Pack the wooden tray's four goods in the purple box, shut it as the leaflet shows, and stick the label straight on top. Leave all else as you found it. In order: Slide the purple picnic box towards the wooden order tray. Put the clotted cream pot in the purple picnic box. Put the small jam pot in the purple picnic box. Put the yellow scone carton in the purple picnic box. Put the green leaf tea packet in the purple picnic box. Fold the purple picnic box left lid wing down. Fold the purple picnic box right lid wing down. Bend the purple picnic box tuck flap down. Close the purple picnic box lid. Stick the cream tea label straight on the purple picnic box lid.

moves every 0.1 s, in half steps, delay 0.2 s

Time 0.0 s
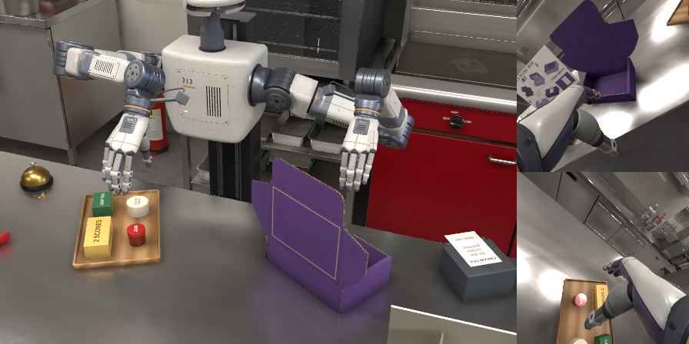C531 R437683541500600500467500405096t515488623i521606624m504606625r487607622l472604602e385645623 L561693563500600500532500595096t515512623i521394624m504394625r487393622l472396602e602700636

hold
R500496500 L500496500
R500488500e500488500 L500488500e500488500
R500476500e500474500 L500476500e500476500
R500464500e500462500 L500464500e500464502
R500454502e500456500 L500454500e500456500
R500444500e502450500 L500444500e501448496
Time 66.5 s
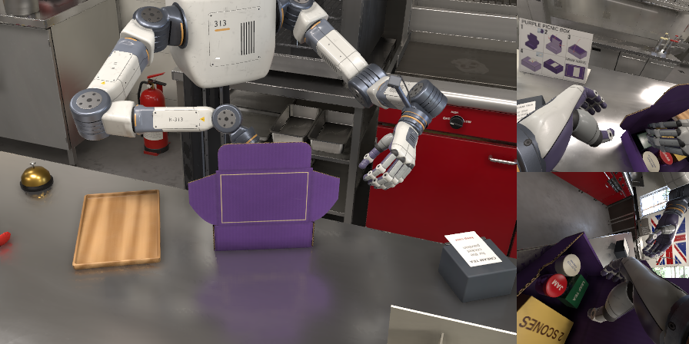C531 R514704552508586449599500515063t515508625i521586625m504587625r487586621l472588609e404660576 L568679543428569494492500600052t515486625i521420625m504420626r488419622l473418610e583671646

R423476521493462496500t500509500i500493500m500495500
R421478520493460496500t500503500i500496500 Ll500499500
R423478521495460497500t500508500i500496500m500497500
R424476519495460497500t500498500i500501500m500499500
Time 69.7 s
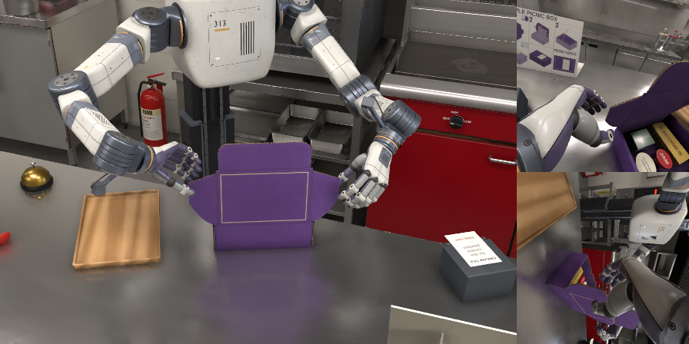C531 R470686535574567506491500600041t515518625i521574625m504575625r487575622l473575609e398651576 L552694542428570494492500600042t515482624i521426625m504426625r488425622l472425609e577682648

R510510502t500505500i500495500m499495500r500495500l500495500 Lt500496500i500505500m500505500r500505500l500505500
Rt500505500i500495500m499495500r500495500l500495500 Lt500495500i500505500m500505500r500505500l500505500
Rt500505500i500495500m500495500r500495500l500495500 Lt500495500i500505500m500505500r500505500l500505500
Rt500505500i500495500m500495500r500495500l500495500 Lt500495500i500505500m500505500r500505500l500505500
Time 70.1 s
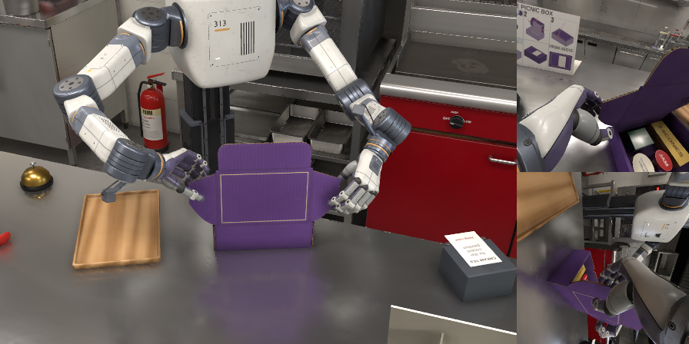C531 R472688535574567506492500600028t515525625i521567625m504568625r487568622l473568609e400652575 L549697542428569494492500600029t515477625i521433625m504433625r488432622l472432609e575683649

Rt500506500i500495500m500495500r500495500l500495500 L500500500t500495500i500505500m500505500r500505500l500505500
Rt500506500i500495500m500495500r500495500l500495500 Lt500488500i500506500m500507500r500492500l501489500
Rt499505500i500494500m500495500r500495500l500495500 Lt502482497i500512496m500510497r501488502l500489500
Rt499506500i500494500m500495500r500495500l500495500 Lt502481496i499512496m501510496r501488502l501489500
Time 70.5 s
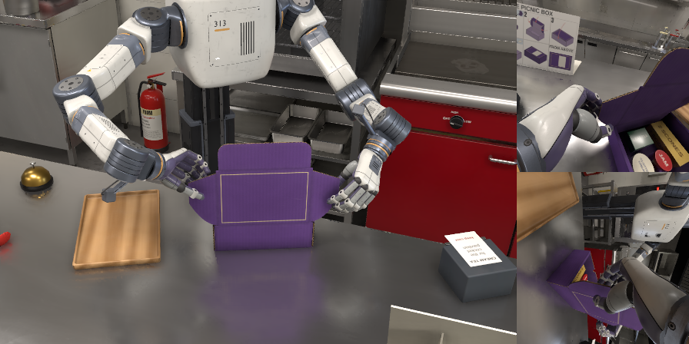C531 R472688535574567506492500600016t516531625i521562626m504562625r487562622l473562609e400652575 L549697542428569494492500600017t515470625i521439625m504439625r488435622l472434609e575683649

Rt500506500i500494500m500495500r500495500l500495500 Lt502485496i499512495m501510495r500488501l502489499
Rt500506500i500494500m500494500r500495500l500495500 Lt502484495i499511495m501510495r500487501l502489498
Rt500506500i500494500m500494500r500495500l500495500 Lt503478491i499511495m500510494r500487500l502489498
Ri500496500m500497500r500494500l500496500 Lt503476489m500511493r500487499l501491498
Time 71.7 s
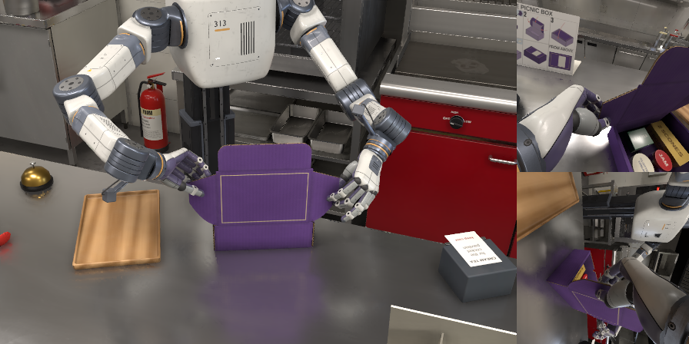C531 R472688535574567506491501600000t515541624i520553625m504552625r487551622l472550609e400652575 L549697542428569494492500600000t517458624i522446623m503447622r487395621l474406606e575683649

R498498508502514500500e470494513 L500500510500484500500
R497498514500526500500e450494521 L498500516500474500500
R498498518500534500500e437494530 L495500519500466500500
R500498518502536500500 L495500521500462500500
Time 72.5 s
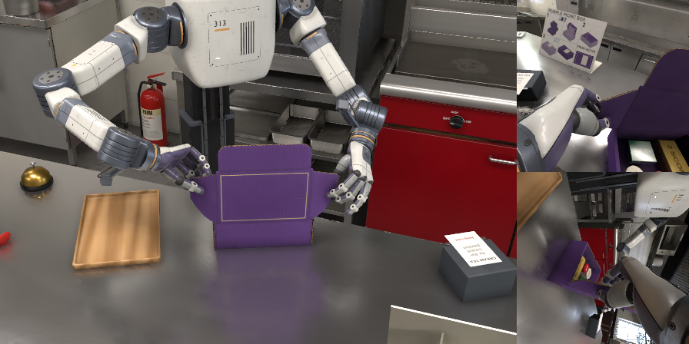C531 R473688539572567480526500597000t515540624i519552625m504552625r487551622l472549609e383650585 L548697546436570468456501590000t517458623i522446623m502446622r487395621l474406606e575694661

R506500516500538498500 L486502517500462500500
R507500514500538498500 L486502515500462500500e472524514
R509500514502538499500 L484504515502460500500e484514508
R509500514502538499500 L483504512502460500500e487508501
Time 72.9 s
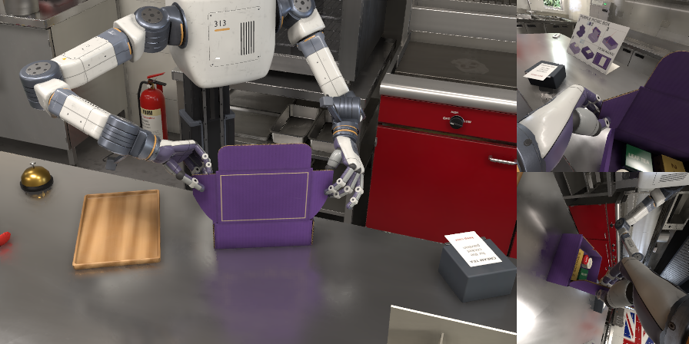C531 R474688541564567462551501586000t515540624i519552625m505553625r487552622l472550610e374648591 L546696549447570452434501575000t517458623i522446623m502446622r487395621l474406606e569700665

R511500513500538500500 L483504512501462502500e485506494
R511500513500538500500 L481504510501462502500e482504490
R512502511500538498500 L482504508502462500500e481500483
R514502510502538499500 L480504507502462500500e479496476
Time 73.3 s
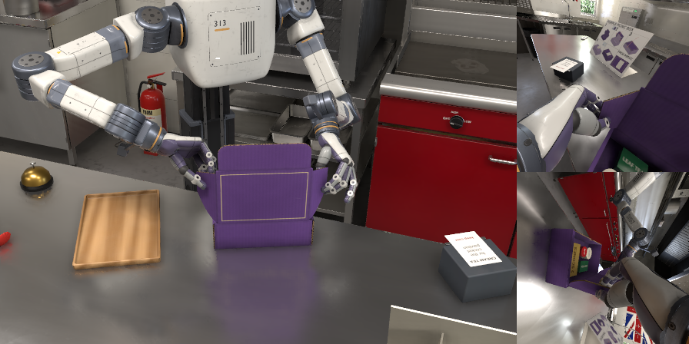C531 R475688544551567446572501570000t515540624i519552625m505553625r487552622l472550610e369645596 L543696552461569439416500554000t517458623i522446623m502446622r487395621l474406606e567702664

R514502510502538499500 L478504505502462500500e478492470
R515502508502538499500 L478504505500460500500e466496469
R515502508500538498500 L479504503500460500500
R517502506500538498500i501485493r502492496 L477504501502462500500
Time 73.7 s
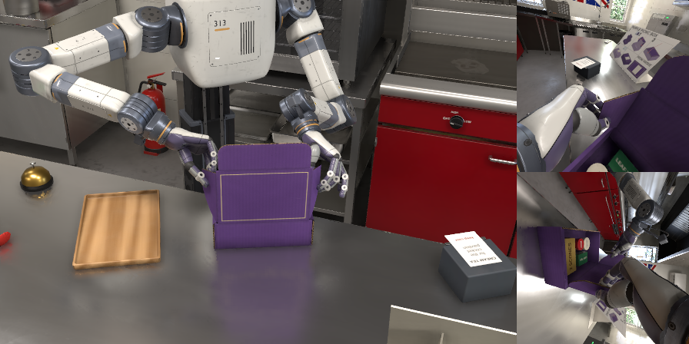C531 R478688546536567435587501549000t515540624i519552625m505553625r487552622l472550610e367643597 L540696553479569431404500529000t517458623i522446623m502446622r487395621l474406606e562701659

R517502506500538498500 L478504499502462500500
R518502504502540499500t503529486i499486494r501493496l503497499 L478504497502460500500e450484459
R516502502502540499500i495489496l502498499 L476504496502460500500e464474454
R517502498500540498500 L479502495502460500500e469466449
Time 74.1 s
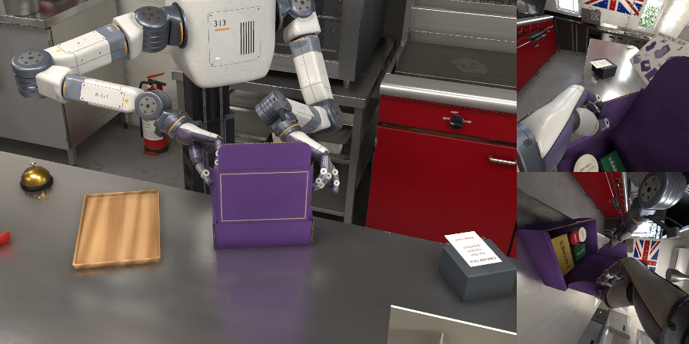C531 R480688547518567428597501525000t515539625i525551625m505552625r488552622l473550610e370645594 L536696554498569428400500502000t516458623i522446623m502446622r487395621l474406606e551700653

R517502498498538500500t504530486i498487494 L481504495500464502500e469468456
R510508509488526497500 L487510503487476501500e494486482
R502516525474512496500 L492520515474490498500e524506512
R496524534466502496500 L499526522466498498500e540516530
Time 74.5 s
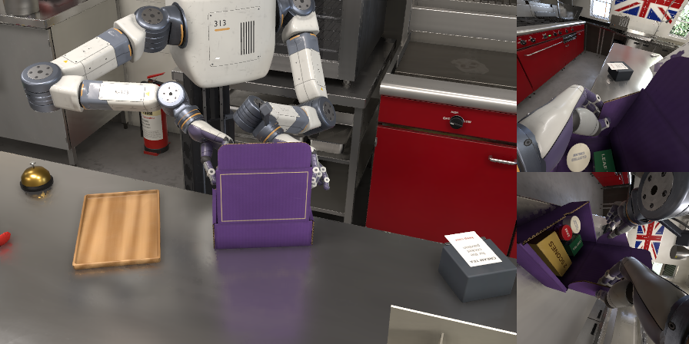C531 R483689547500565424600500501000t515540624i523551625m505552625r487552622l472550610e377652590 L533697554516566427402499478000t517458623i522446623m502446622r487395621l474406606e546695645

R496530536464500496500 L498530524462500497500e533524541
R496534532466500496500 L498532518462500497500e510538552
R494538532466500496500e500542518 L498534516460502497500e499544557
R493540527466498496500e499540520 L501536513460504497500
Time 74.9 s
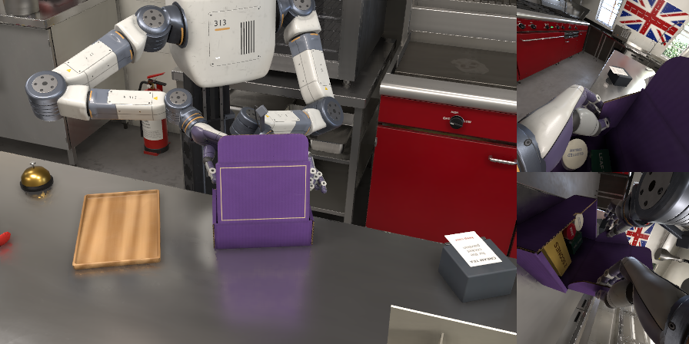C531 R482693555501541409600497500000t515539624i524551625m505552625r487552622l472551610e376660593 L533701559518542411403496478000t517458623i522446623m502446622r487395621l474406606e552700653

R494544525466496498500i496488495m499496498l503497498e499540522 L504538511461508493500
R493542519469496499500 L506534508467510492500
R495536513477496501500 L507530504475510492500m502507497r500498500l499498500e513516538
R496530507t507529486i499486494r502492496l505497498 L506530499482508498500m502508497l494500501e503516532
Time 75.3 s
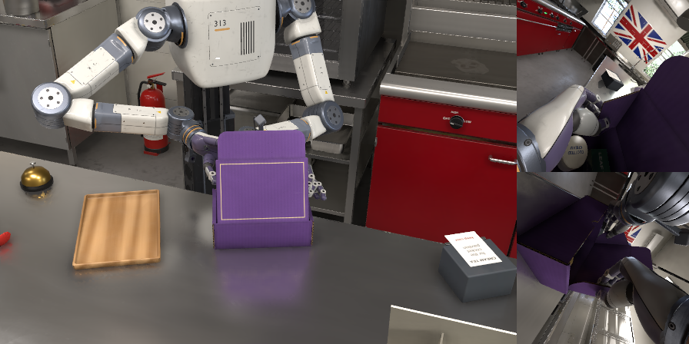C531 R482697560504520402600496503000t513540624i520552625m504553625r486553622l471552609e376667597 L533704561516520403401497483000t515458623i522446623m502446622r487395621l478405605e555705661

R499526498500498502500 L509530496487504501500l491500501
R502522492504500501500 L510530492m502509496l490497500
Rm501496498l504498499 Lm502510495l489497500
Rr501495498l500500499 Lm501511493l497497499
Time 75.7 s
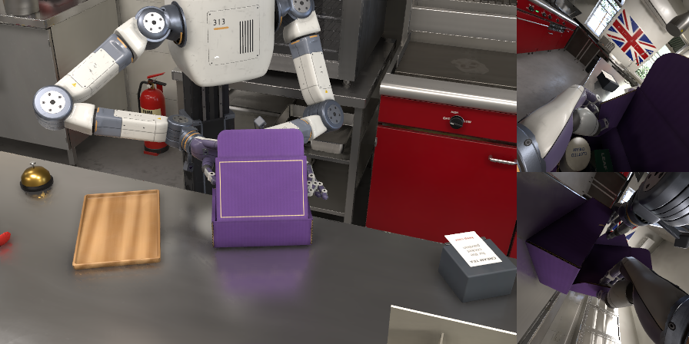C531 R481700561505515401600497504000t514540624i519552626m503552625r487551621l474551608e376669598 L533708562513517402401498486000t515458623i522446623m504445623r487393621l473404606e555707665

hold
Rl498501500
hold
Rt505522491i500488495m500497499r501496498
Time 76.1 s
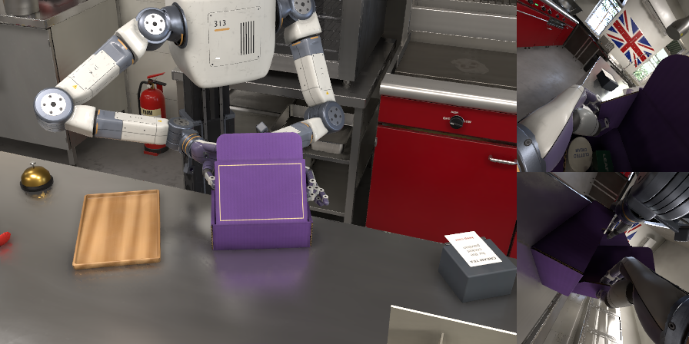C531 R481700560505515401600497504000t514540624i519552626m504553625r487551621l474552608e376669598 L533708561513513402401497487000t515458623i522446623m504445623r487393621l470401605e555707665

Rt502508498i500496499m500499500r500499499l501500500
Rt500499500i500501500m500501500r500501500l501501500
Rt500497500i500504500m500503500r500503500l500503500
Rt501496499i500506500m500506500r500504500l500505500
Rt502485499i500517500m500514500r500514500l499512501
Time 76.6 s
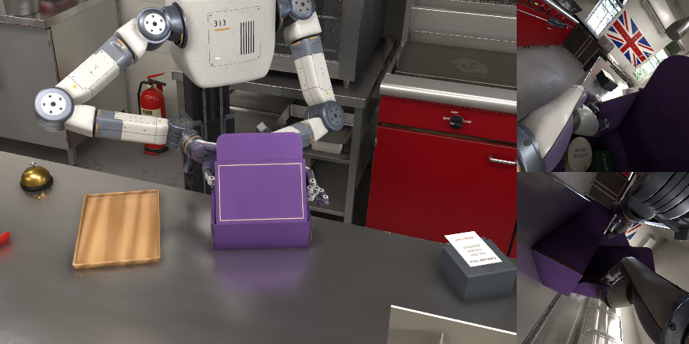C531 R481701561505515401600497504001t513537625i519553626m504553625r487552621l474553608e376669599 L533708561513512402401497487000t515458623i522446623m504445623r487393621l470401605e555707665

Rt503473498i501522500m500525500r500525501l499524501
Rt502472498i501523499m500520500r501522501l499525501
Rt500485500i502515500m500514500
Rt499498501m500507500r500508499l500509499
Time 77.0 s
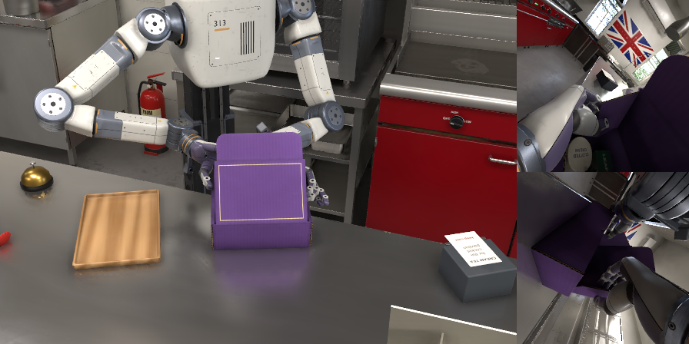C531 R481701560505515401600497504049t516512624i519576626m504577625r487576622l473577610e376669599 L534708561513512402401497487000t515458623i522446623m504445623r487393621l470401605e555707665

R500500502i501502500
R499498520
R495494540501500496500
R487488546503496480500
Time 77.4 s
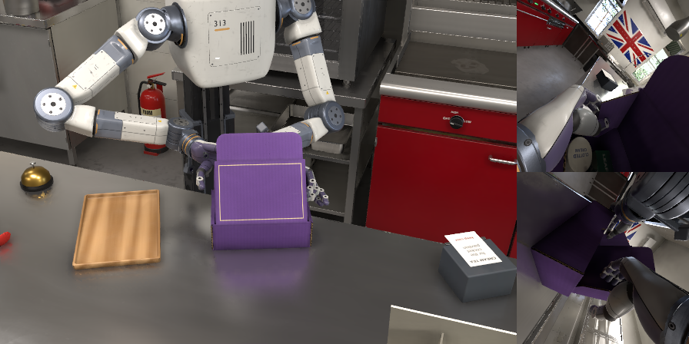C531 R481700561505515401600497504059t515509625i521583626m504583625r487583621l473586609e376670599 L533708561513512402401497487000t515458623i522446623m504445623r487393621l470401605e555707665

R476484541504492464500 L500500500502500500500
R469482534509490455500
R467482527511488453500
R461482515513490454500
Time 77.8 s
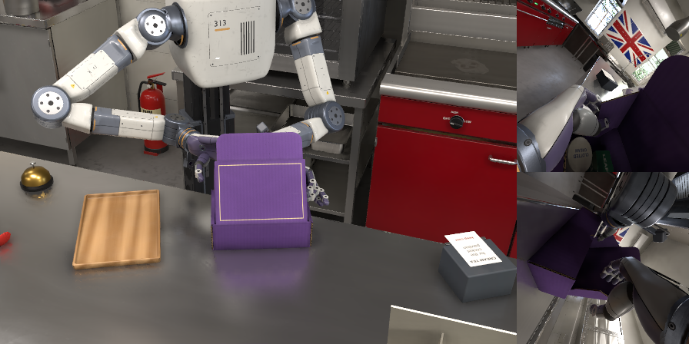C531 R478698570511516402598480508058t515510625i521583625m504583625r487584621l473586609e370667604 L533708561512513402401497487000t515458623i522446623m504445623r487393621l470401605e555707665

R457482500517494457500
R452482476526498461500
R452482453533500467500
R457480430541506477500
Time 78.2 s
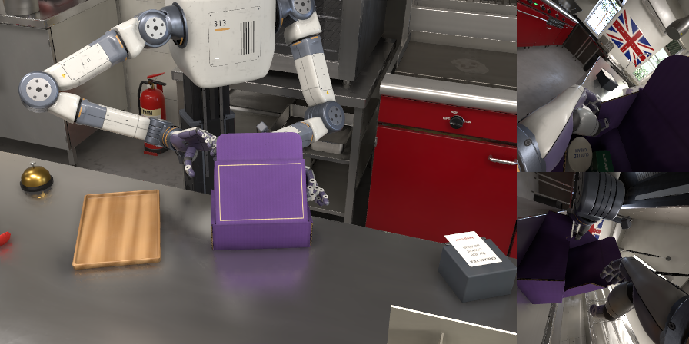C531 R470694572523522405586449509058t515510625i521583625m504583625r487584621l473586609e362657608 L533708561512513402401497487000t515458623i522446623m504445623r487393621l470401605e555707665

R470480419544512486500
R487476417547518495500
R504476425545520501500
R519472437543522502500
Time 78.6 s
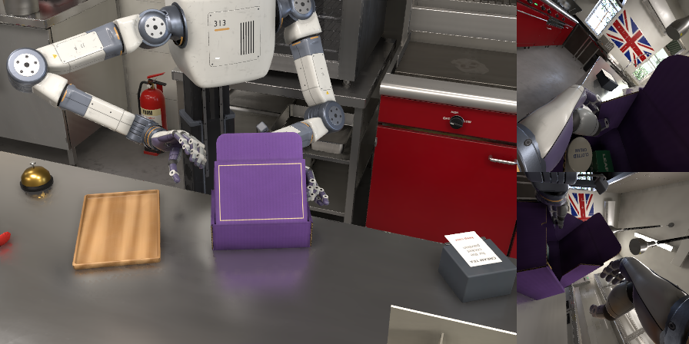C531 R462691558523544413577437488058t515510625i521583625m504583625r487584621l473586609e359644609 L533708561512513402401497487000t515458623i522446623m504445623r487393621l470401605e555707665

R529470447543522502500
R541470458543524502500
R552470465541526502500e559540432
R562470474541526502500e581540419
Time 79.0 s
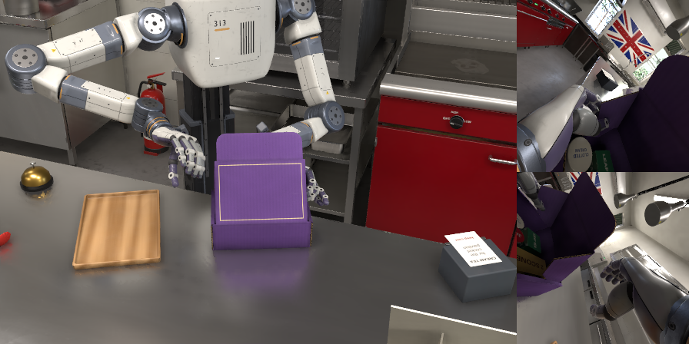C531 R465686546510569428573446458058t515510625i521583625m504583625r487584621l473586609e364648603 L533708561513513402401497487000t515458623i522446623m504445623r487393621l470401605e555707665

R566468483541528502500e594538416
R570468492541528502500
R572468499539530501500
R577468504539530499500
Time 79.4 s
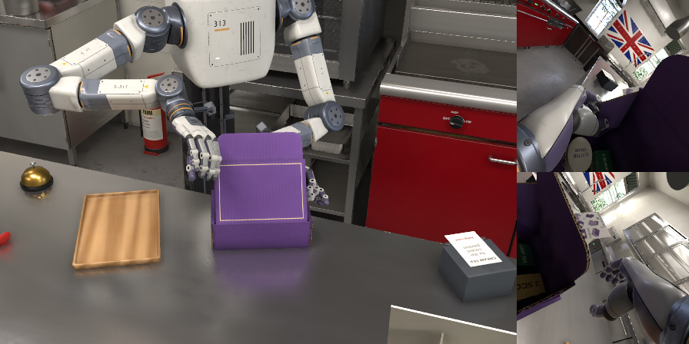C531 R477681542497587451563463431058t515510625i521583625m504583625r487584621l473586609e383656586 L533708561513513402401497487000t515458623i522446623m504445623r487393621l470401605e555707665

R580470509537532499500
R581472513537532499500
R582474518537532499500
R580478519538530497500e619480475
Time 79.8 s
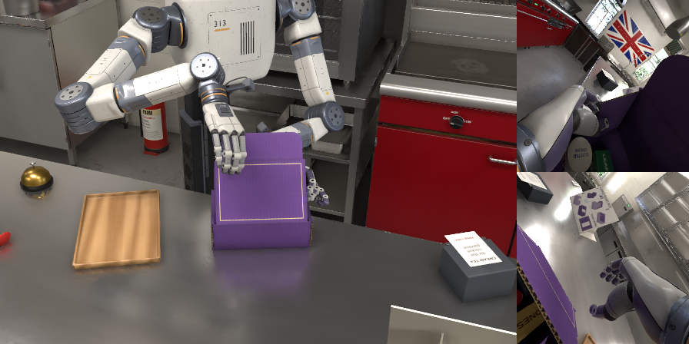C531 R493675544490597478545485412058t515510625i521583625m504583625r487584621l473586609e410658573 L533708561513513402401497487000t515458623i522446623m504445623r487393621l470401605e555707665

R579484521538530497500e606460480
R575490522538530497500e586452486
R571496521538528497500e576452491
R566502518540526497500e564456497
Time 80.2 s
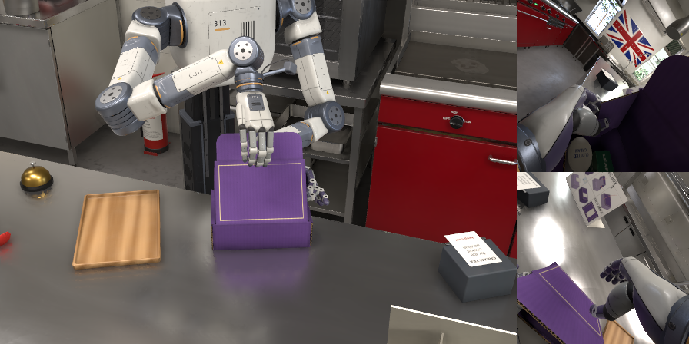C531 R509671549491599508525510404058t515510625i521583625m504583625r487584621l473586609e433651569 L533708561513513402401497487000t515458623i522446623m504445623r487393621l470401605e555707665

R560510516540524497500e553462500
R536518521528516496500e525474500
R511524529e499486498
R497528538e484488496
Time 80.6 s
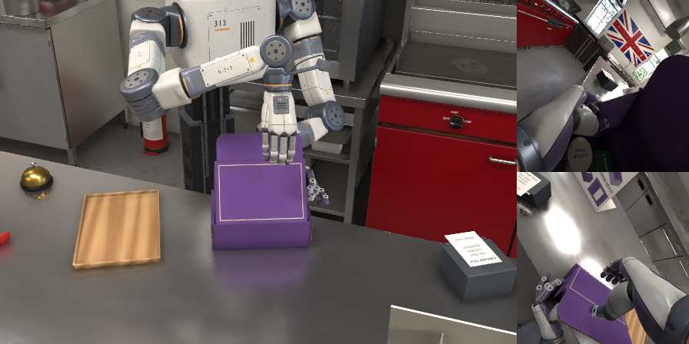C531 R523671554496593536508536407058t515510625i521583625m504583625r487584621l473586609e444643569 L534708561513513402401497487000t515458623i522446623m504445623r487393621l470401605e555707665

R497528540e480492497
R496534534e486502499
R499540531498500500500
R499536522492500500500
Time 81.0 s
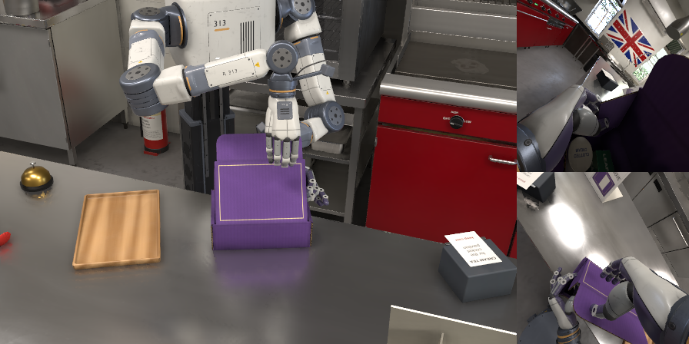C531 R523677562498593537507537408057t515511625i521583625m504583625r487584621l473586609e440642568 L533708561513513402401497487000t515458623i522446623m504445623r487393621l470401605e555707666

R499526514485500501500
R499518506482500500500
R499514504482500498500t501504500
R499514504482500498500
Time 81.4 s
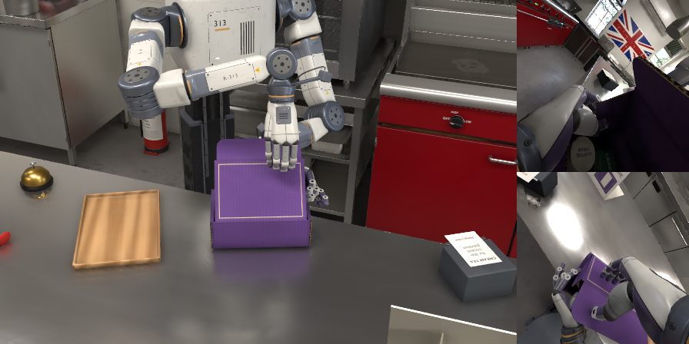C531 R523682566498595532507532405061t515507624i521583625m504583625r487584621l473586609e440644568 L533708561512513402401497487000t514458623i522446623m504445623r487393621l470401605e555707666

R500514502482500500500t501505500
R500514500480500499500t501506500 L500496498
R498516500480500499500
R499518498480500499500t501506500
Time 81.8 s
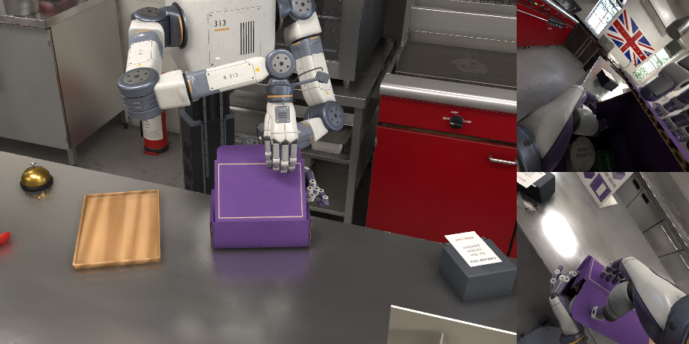C531 R523684566499598521507521402061t515507624i521583625m504583625r487584621l473586609e439644568 L533708561512513402401497487000t514458623i522446623m504445623r487393621l470401605e555707665

R499520496482500500500t501506500
R501528488485500501500
R501536480490500500500
R500538473498500500500
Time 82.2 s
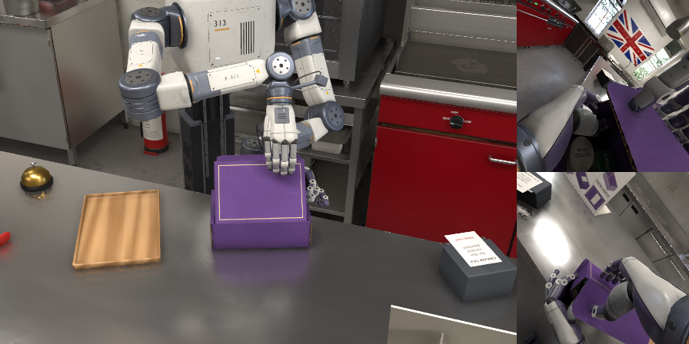C531 R523687565500600508508508401057t514511624i521583625m504583625r487584621l473586609e439646569 L534708561512513402401497487000t514458623i522446623m504445623r487393621l470401605e555707665

R500532475506500499500e494508501
R500520482
R500510492502500500500t501503500
hold
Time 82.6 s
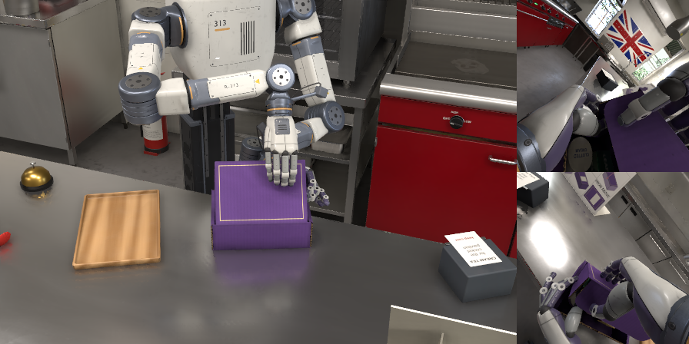C531 R523693561500600510508510401058t515511624i521584625m504584625r487584621l473586609e438647569 L534708561512513402401497487000t514458623i522446623m504445623r487393621l470401605e555707665

R499504498
Rm501499500
Lt503487495i499506498m500504499l502499500
Lt500499500i500501500m500501500l501500500
Lt500502500i500498500m500498500l500499499
Rt500504500m500499500 Lt500504500i500496500m500496500l499497499
Lt501511500i500490501m500493500l499495497
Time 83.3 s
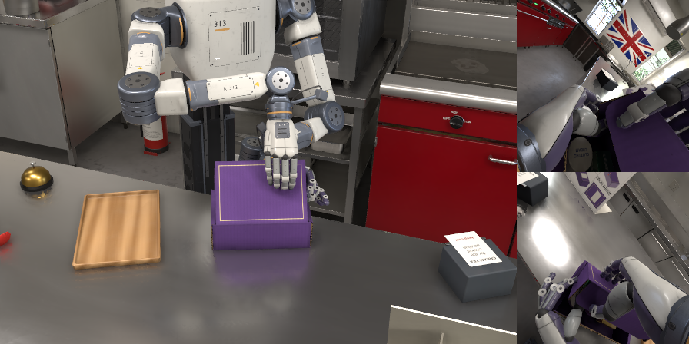C531 R523693560500600510508510401059t516510624i521584625m504584625r487584621l473586609e438647569 L534708561513513402401497487002t514460624i522444623m504443623r487393621l471400604e555707665

Ri500499500 Lt501521500i500480501m500485500l501495498
Li500484501m500485501l501501501
Rt499504501 Li499490501m500488502
Lt500505501l501508504
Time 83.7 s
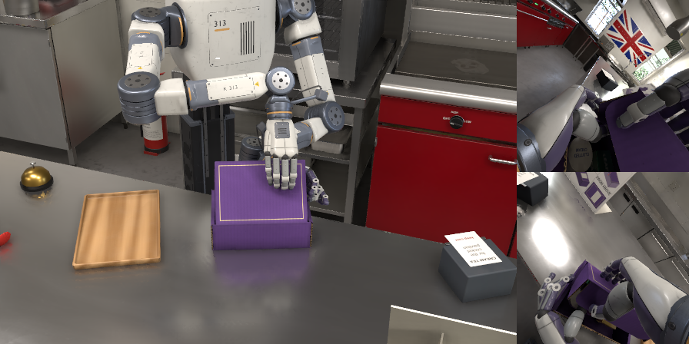C531 R523693560500600510508510401059t516510624i521584625m504584625r487584621l473586609e438647569 L533708561513513402401497487035t515478624i522427625m504430624r487393621l471395602e555707665

Rm499499500 Lt500502501l500507504
Rt499502500r500498500l500498500 L499498512l501510504
R500506498t500505499i500497500r500495500l500494500 L497496538500502500500r500502500l501511503
Rt500507499i500496500m500498500 L496492567r500505500l501511502
